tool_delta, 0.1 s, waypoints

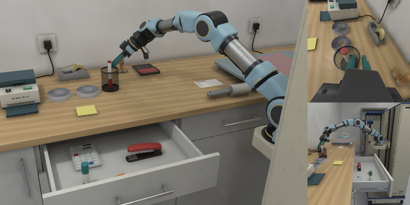R -188 539 1457, -71 70 -4, -5 0 100, 20. Camera 1537, 1 44 90, 100 -2 0

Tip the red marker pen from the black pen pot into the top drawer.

R499500510499500500500
